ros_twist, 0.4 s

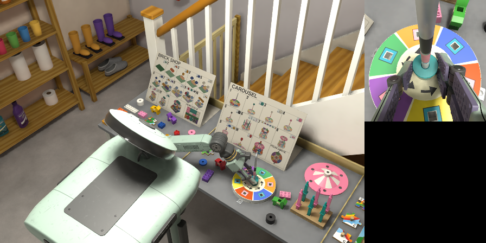R 598 -196 59, 17 -62 -76, -97 -26 0, 38. Base. Camera -459 -636 1448, 59 45 -67, 56 -82 -6

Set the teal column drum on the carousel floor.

twist: {linear: {x: 0.000, y: 0.000, z: 0.001}, angular: {x: 0.02, y: 0.00, z: 0.00}}
gripper: {position: 0.051}
cmd_vel: {linear: {x: 0.000, y: 0.000}, angular: {z: 0.000}}
